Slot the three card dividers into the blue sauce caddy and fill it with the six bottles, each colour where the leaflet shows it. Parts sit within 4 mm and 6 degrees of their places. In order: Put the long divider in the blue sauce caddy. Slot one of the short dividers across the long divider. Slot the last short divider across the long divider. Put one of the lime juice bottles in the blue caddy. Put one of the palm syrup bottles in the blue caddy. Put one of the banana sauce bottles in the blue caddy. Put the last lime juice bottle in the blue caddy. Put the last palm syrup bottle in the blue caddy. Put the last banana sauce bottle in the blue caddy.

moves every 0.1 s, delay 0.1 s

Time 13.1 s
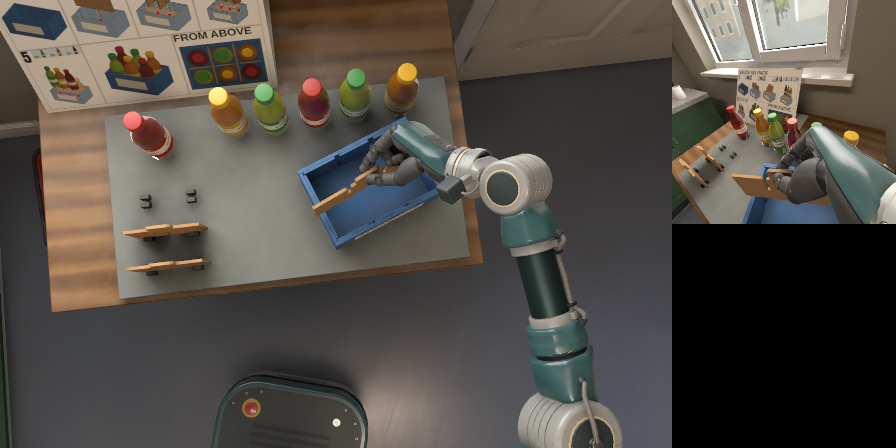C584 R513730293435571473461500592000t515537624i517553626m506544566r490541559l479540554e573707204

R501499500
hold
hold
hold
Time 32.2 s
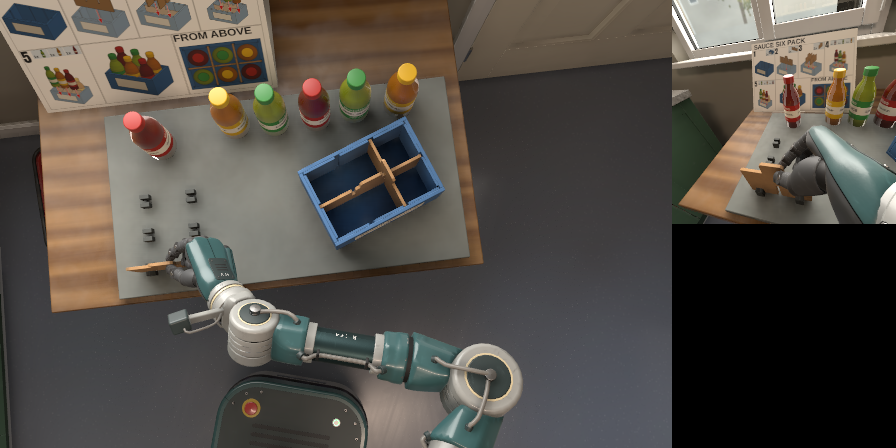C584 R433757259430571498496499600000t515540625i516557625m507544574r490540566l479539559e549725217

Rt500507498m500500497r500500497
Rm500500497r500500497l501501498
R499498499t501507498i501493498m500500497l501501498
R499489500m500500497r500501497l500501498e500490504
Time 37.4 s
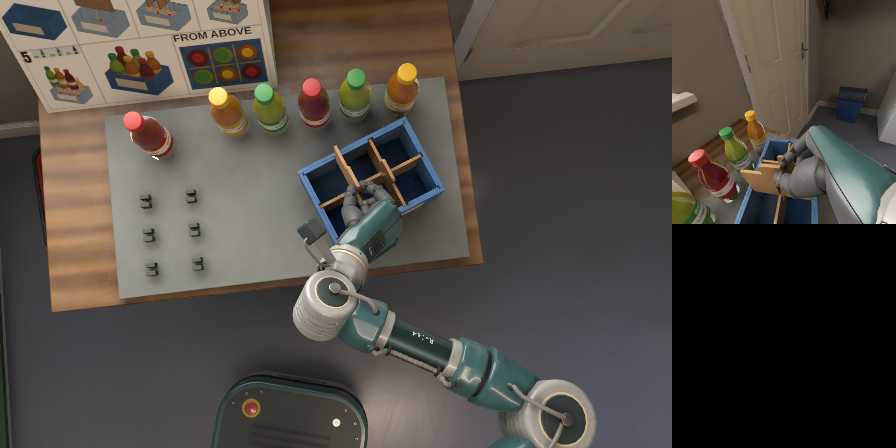C584 R507738287475572564593500537000t515540625i516556626m507544567r491541559l479541554e568713208

R502517497502500502500
R501520497502500502500e504509493
R500517498e502505496
R499517499501500500500
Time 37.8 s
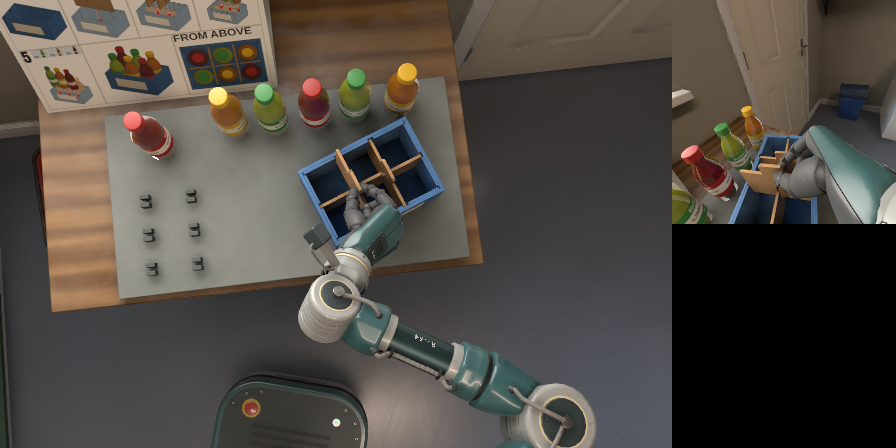C584 R508745287473570566593502537000t515540625i516556626m507544567r491541559l479541554e569716206

R499518499t502507498m500500499r499501499l500500499
R498518499
R499519499
R499515499
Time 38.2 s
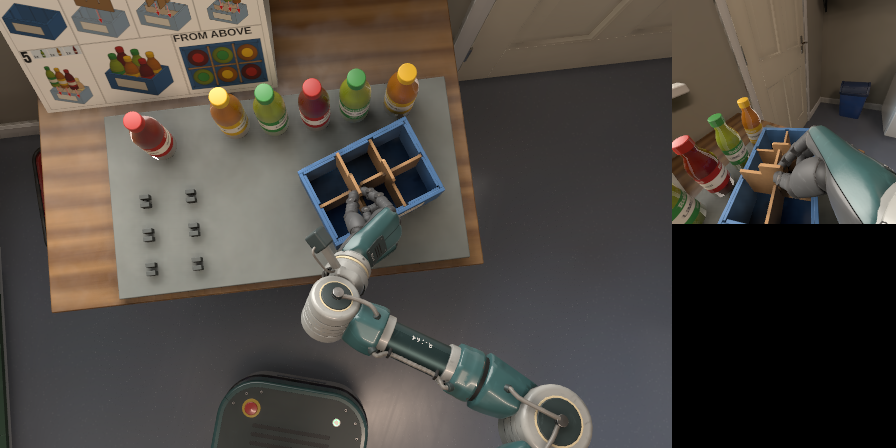C584 R507752287473570566593502537000t515540625i516556626m507544566r490542559l478541553e568720204

R499511499t501505498i501495498
Rt500502500i500498500
Rt500499500i500501500
Rt500499500i500501500
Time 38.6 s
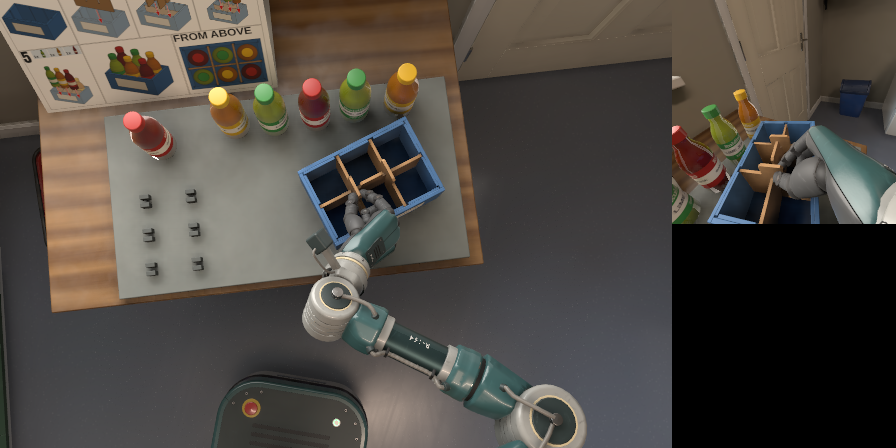C584 R508756287473570566593501537000t516539625i516556626m507544566r490542559l478541553e568721204

Rt500498500i500502500
Rt500498500i500503500
Rt500494500i499506500m500500501r500500501l500500501
Rt500491500i499508500m500501503r500498503l500500502
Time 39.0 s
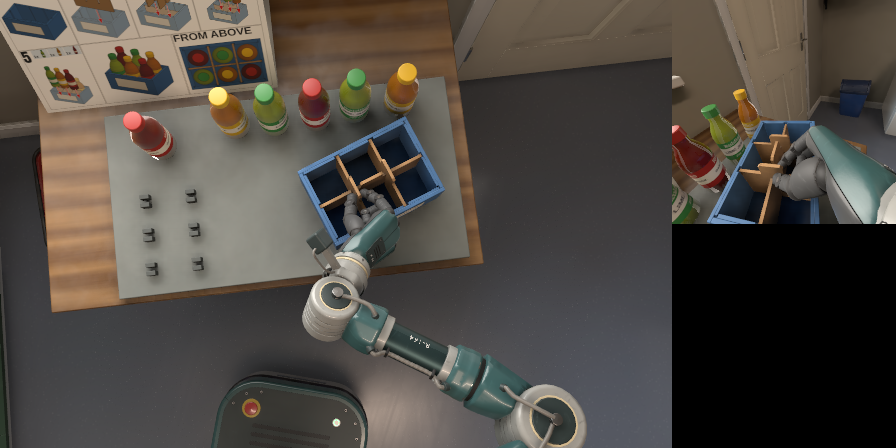C584 R508756287473570566593502537000t515537625i516559626m507544566r490542559l478541553e568721204

Ri499505500m500501504r500498504l500500503
Rm499501504l500500503
Rr500500502
Rm500500502r500500502l500500502
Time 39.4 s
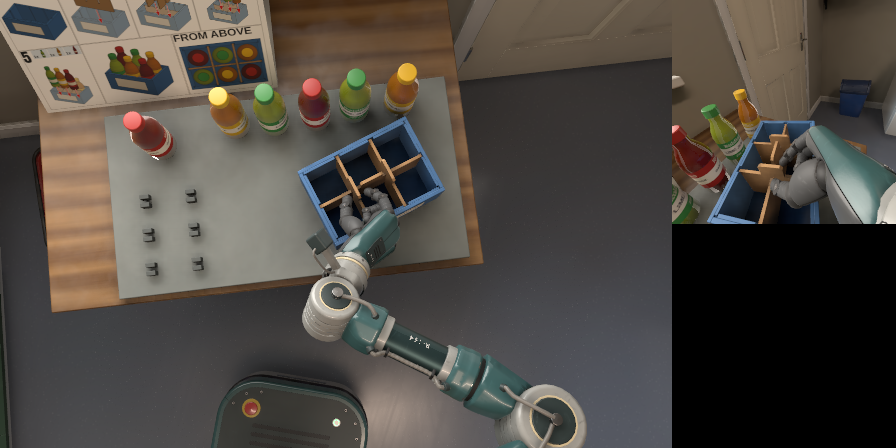C584 R508756287473570566593502537011t515529625i515565626m506545571r490540563l478540557e568721204

R499497499r500500502
R499487499m500500501r500500502e502492502
R499476499m500499501r500500502l501499501e502487504
R499472500e502486504
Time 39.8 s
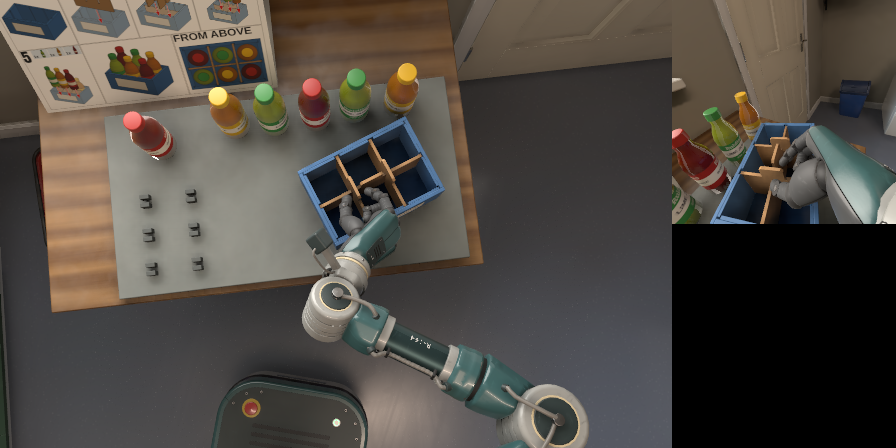C584 R508751287473570566593501537011t515528625i515565626m506544572r490540565l478540559e569718205

R499476500m500499501
R498486499m500500501
hold
hold
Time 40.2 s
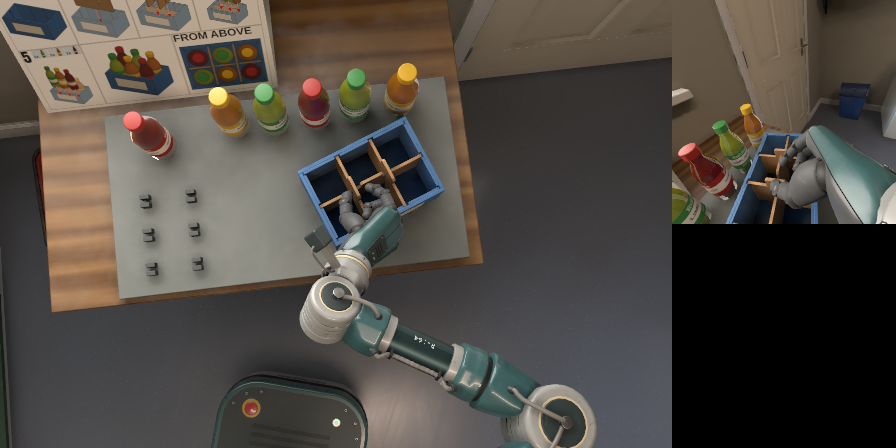C584 R508745287473570566593501537011t515528625i515565626m507544574r490540566l479540559e569716206

hold
Rt500499500i500502500m500500501
R499499499t499491501i500512502m499499511
Rt499476502i503526502m498514535
Rt500467499i507532499m497543546
Rt501470496i506526496m499557535
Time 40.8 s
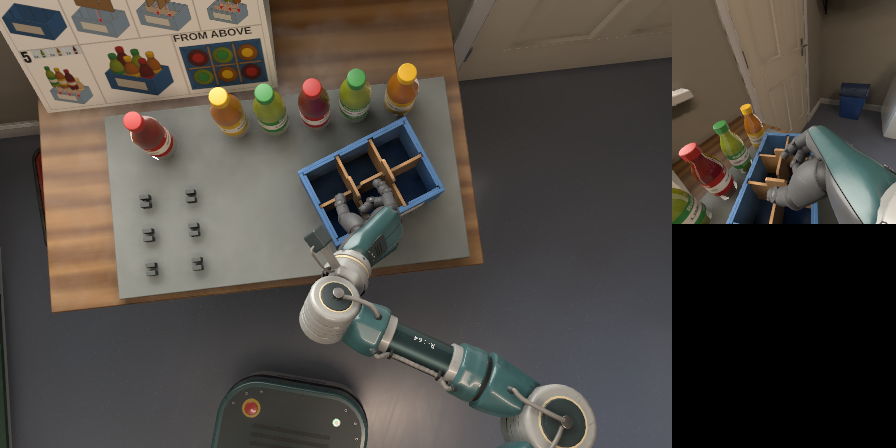C584 R508745287473570566593501537054t514505627i518591628m504559611r490540566l479540559e569716206

Ri506515496m502541514
Ri503507498m503521501
Rm502510500
hold
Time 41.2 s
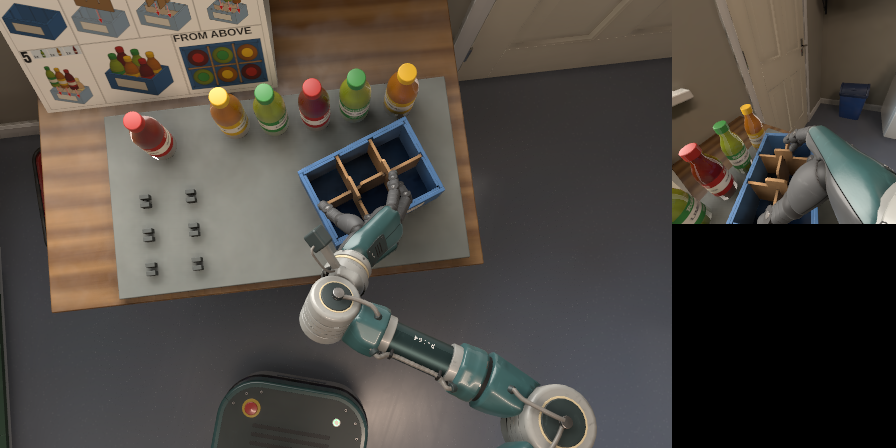C584 R508745287473570566593501537096t515488623i524606624m506603625r490540566l479540559e569716206

hold
hold
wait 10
R499496511501501500500t500509502i500492502m500496500
R499492524t500515502i500486502m500491500
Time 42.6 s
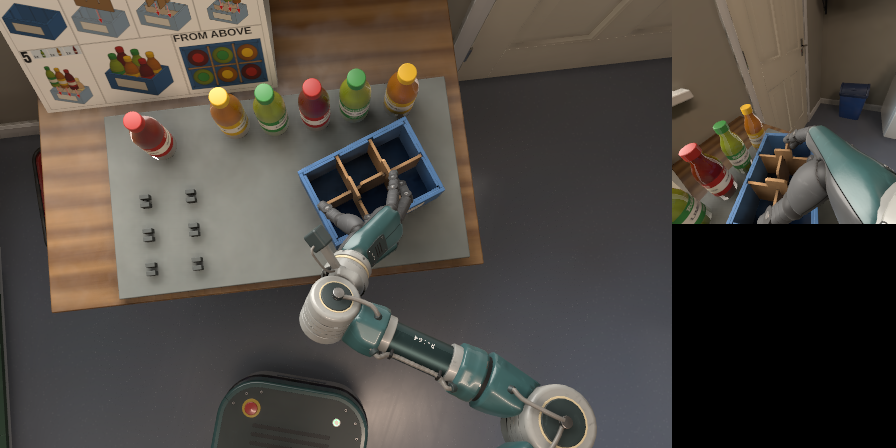C584 R508744288473570566593501536096t515490623i524604625m507605625r490540566l479540559e568716206

R498488536503503501500t500516501i500485501m500488500
R498486543505504501500t500511500i500490500m500488500e481493519
R498484548505505501500t500510500i500491500m500488500e478491521
R499482549505505501500t499512500i500490500m500488500e475493521
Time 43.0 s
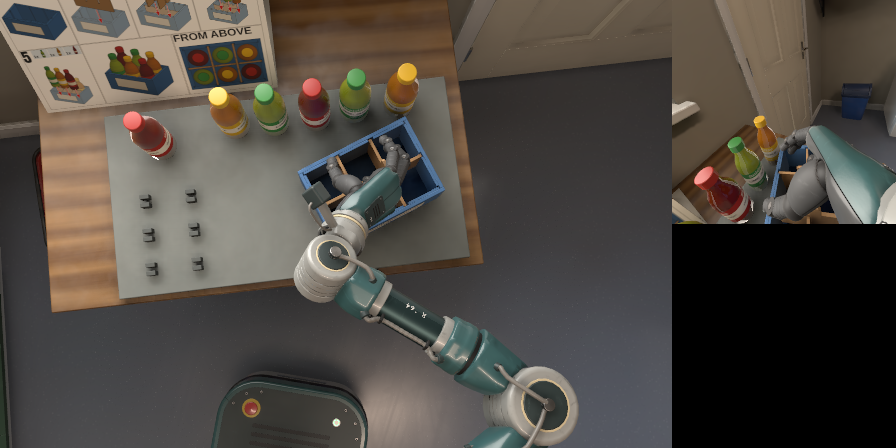C584 R507739307476566571595501532066t515507625i524587626m507590625r490540566l479540559e560713214

R499483547506505501500t500511500i500490500m500488500e472495521
R499485544506504501500t500503500i500496500m500493500e473493519
R499488534504503501500t500502500i500495500m500495500
R499490523i500497499m500499499
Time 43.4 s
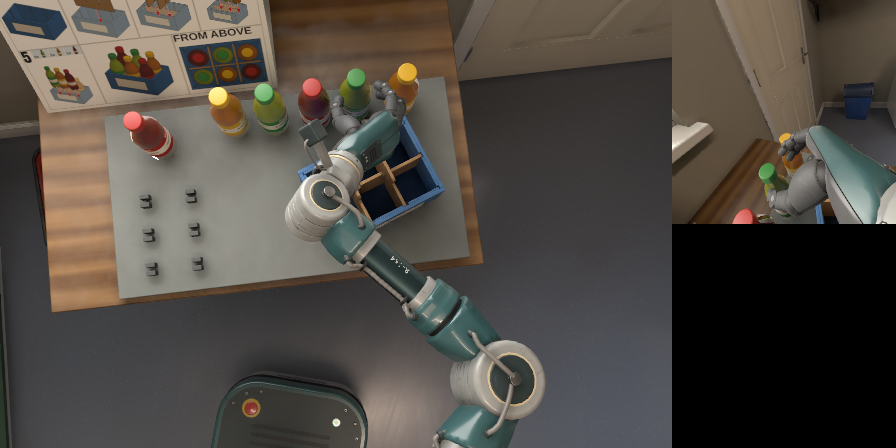C584 R507733325479561576597501526047t515516625i524578626m506578626r490540566l479540559e550710222

R499494511t500505499i500496499m500497499r500501498l500500498
Rt500500499i500499500m500499500r500501500l500499500
Rt500504499i500498500m500497500r500500499
Rt500499500i500501500m500499500r500500501
hold
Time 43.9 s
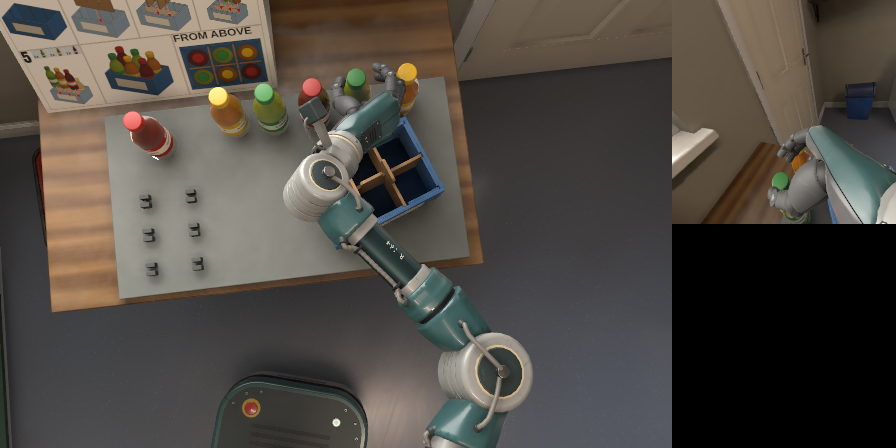C584 R507732328479561577597501526040t515519624i524575625m506575625r490540566l478539559e548710223

hold
R497508502
R496516505
R496522504
R497522502t500502500i500498500m500498500e495508500
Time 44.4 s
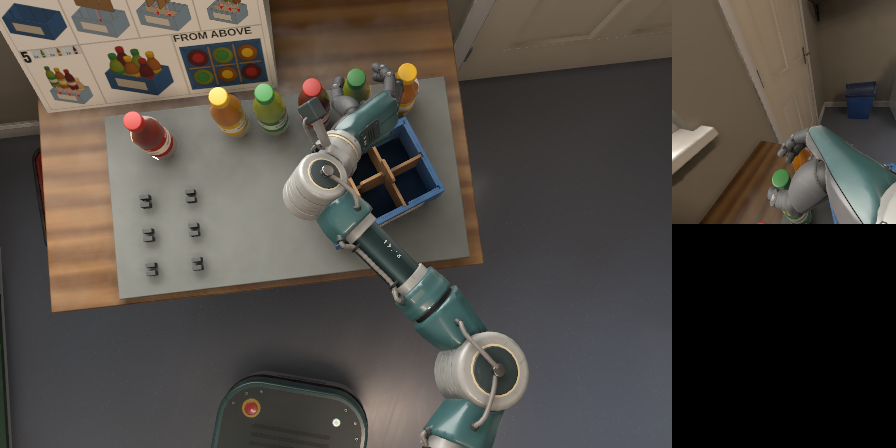C584 R506736330479561577597501526042t515518624i524576625m506575625r490540566l478539559e545713223

R498520500t500504500i500496500m500496500
R499515499t500504500i500496500
R499509498t500504500i500496500m500496500
Rt500503500i500496500m500496500
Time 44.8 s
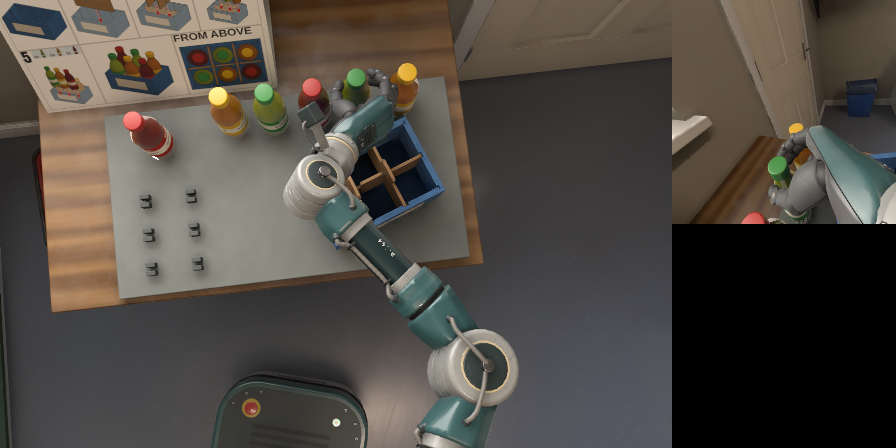C584 R506744330479561577597501526034t515522624i524572625m506571625r490540566l478539559e544715223

Rt500503500i500496500m500496500
Rt500503500i500496500m500496500
Rt500503500i500496500m500496500
Rt500504500i500496500m500501500
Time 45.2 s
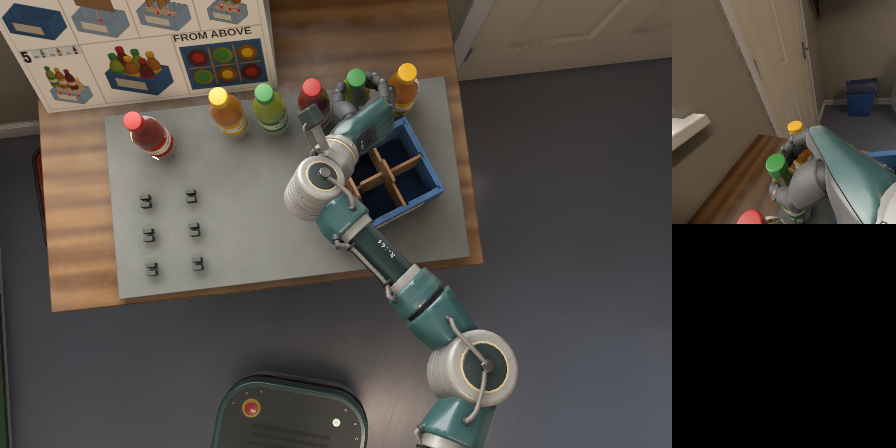C584 R506744330479561577597501526026t515525624i524567625m506567625r490540566l478539559e545715223

R498498499t500504500i500496500
Rt499500500i499500500m500499500
Rt500507498i499496499m500495499r500500499l501501499
Rt502514496i499492498m500491498r500500497l501501498
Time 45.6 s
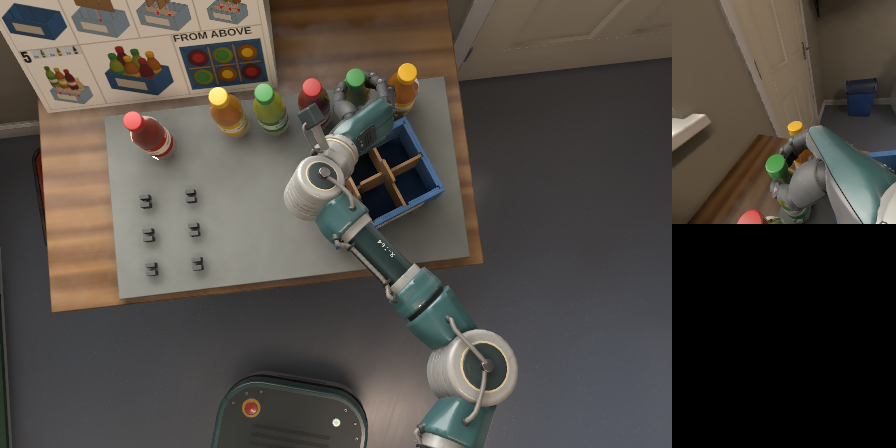C584 R506744330479561577597501526023t515527624i523565625m506566625r490540566l479539559e544715223

Rt502519494i499490497m499490497l501501497
Rm499491497r500500497
Rt502519495i499490497m499490497r500500497l500500498
Rr500500497l500500498
R499494499t503519494r500500497l500500498
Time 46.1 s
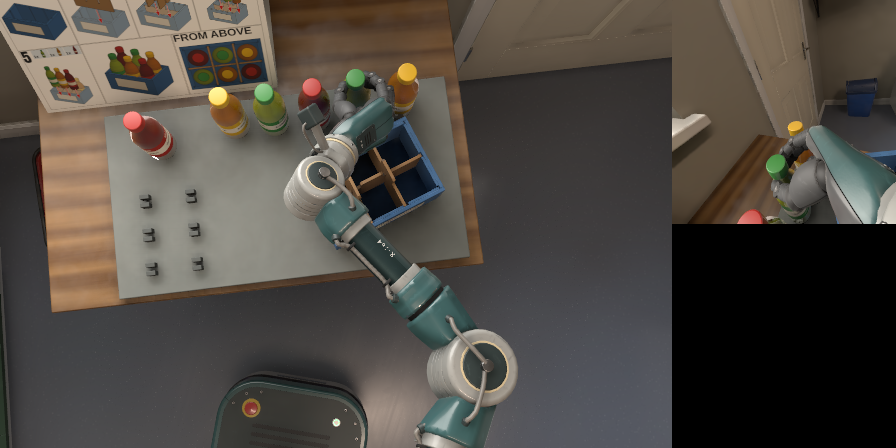C584 R506744330479561577597501526021t514529624i523564625m506565625r490540561l479540555e544715223

R499485499m500490496r500501497l500501498
R499474499
R499465497r500501498l500501498e503483503
R500458492e506481502
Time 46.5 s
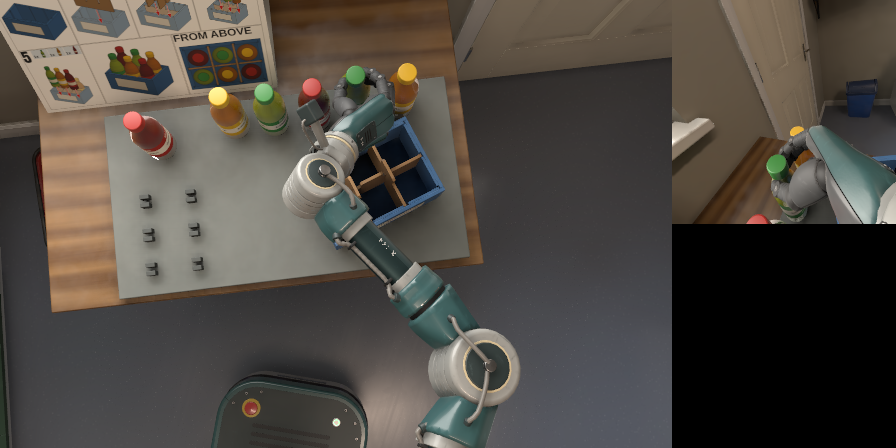C584 R506738330479561577597501526020t515529624i523564625m507565625r490541558l478541553e545711224

R500453486499500500500m499490496r500501498l500501498e510478500
R501457476
R502463466498499499500
R503473459
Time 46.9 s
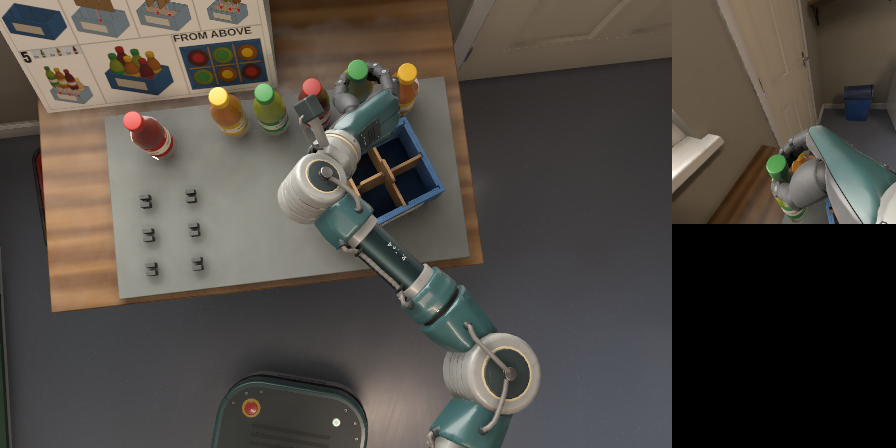C584 R506720323479562576597501526020t515529624i523564625m507565625r490542556l478542551e552704222

R503482458499500500500e522494487
R502491462499500500500e520497487
R501496468e514500490
R501499476e509502493
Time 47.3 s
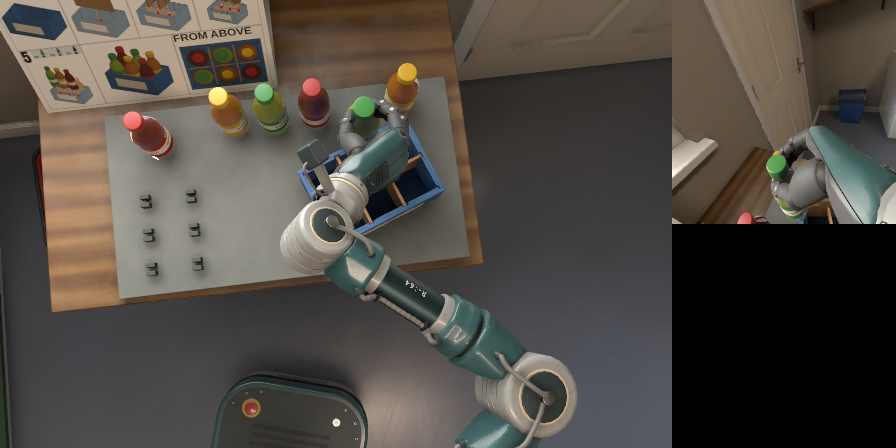C584 R509713306479563575596501527020t515529624i523564625m507565625r490542556l478542551e560702217

R500499483e508500494
R500499490e505500496
R499499495
hold
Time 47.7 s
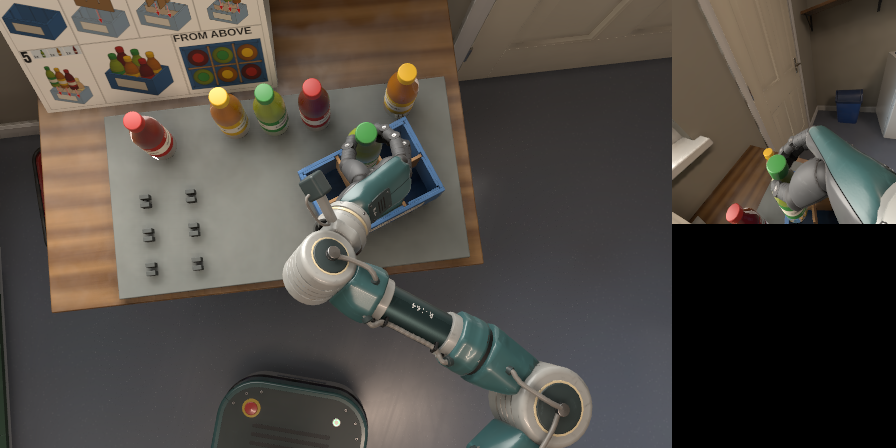C584 R509713300479563575596501527020t515529624i523564625m507565625r490542556l478542551e563703215

hold
hold
hold
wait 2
R500505497t504519494r499501500
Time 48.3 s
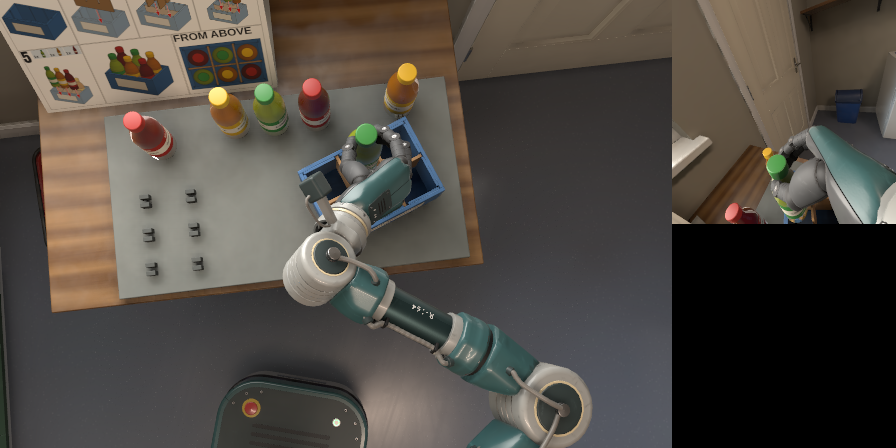C584 R509714300479563575596501527020t515529624i523564625m507565625r490542556l478542551e562703215

R501512496
R501518497
R500518498
R498517498
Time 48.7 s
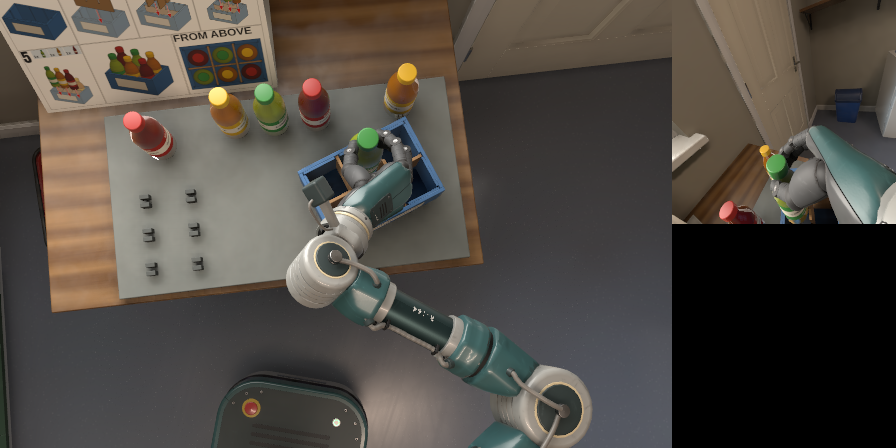C584 R510720300479563574596501526020t516529624i523564625m507565625r490543556l478542551e563707213

R498513499
R498508499
hold
hold
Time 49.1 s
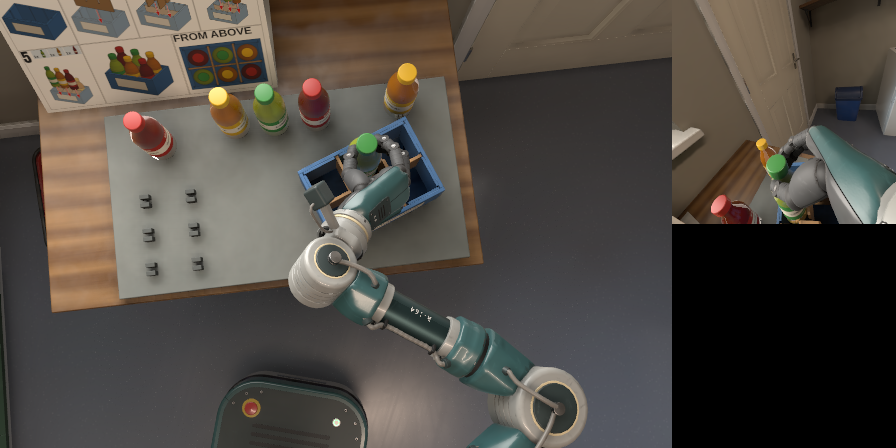C584 R510725300479563575596501526020t516529624i523564625m507565625r490543556l478542551e563709213

R499498498
hold
hold
hold
R499508499e501501499
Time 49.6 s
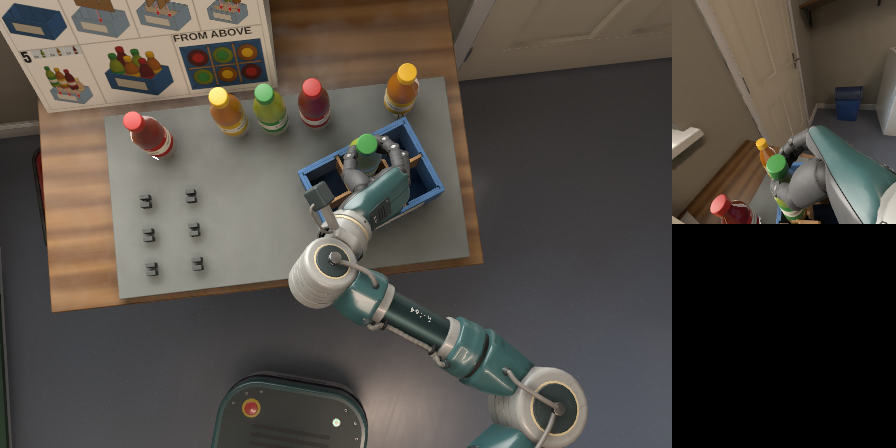C584 R510725300479563575596501526020t516529624i523564625m507565625r490543556l478542551e563709213

R500518499e500507498
R501527498e500513496
R500530498e501513495
R500526498
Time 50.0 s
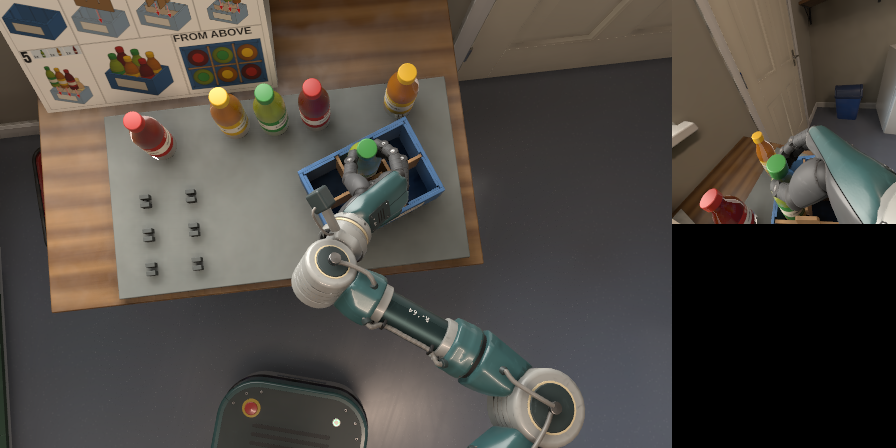C584 R510735300479563574596501526020t516529624i523564625m507565625r490543556l478542551e564713211

R500520498500500499500
R500514498
R499510499t502514496i499493498m499493497
Rt500505499i500498499m500498499
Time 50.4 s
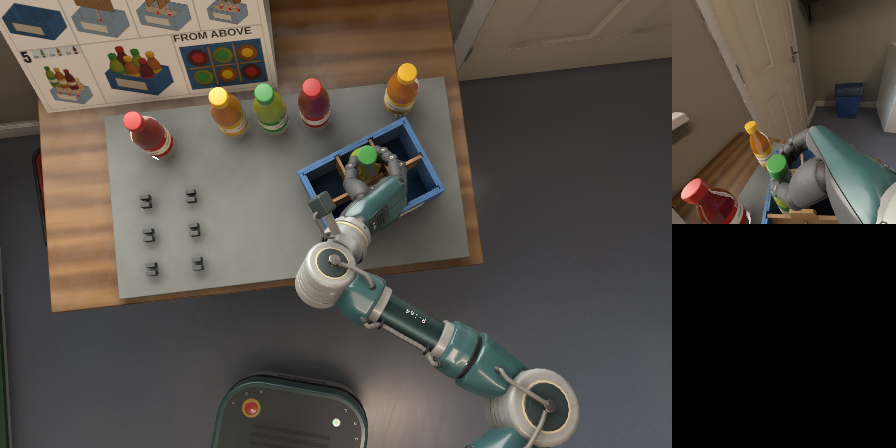C584 R510742300479563575596500526020t516528624i523564625m506565625r490543556l478542551e564716210

Rt500499500i500501500m500501500
R499500499i500501500m500501500
Rt500499500i500502500m500502500
Rt499498500i500502500m500503500
Rt499495500i500506500m500506500r500499501l500499501
